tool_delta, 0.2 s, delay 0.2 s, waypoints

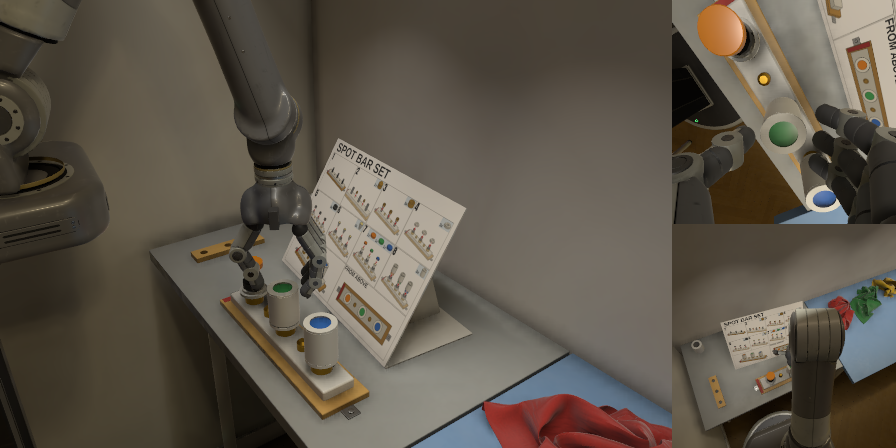R -100 519 848, 1 100 0, 100 -1 3, 61, tips 0 -43 176, 30 41 178, 0 41 178, -30 41 178. Camera 664, -1 45 90, 100 2 0

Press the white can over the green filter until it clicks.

R499502490501500500468t500514500i500484500m500484500r500484500
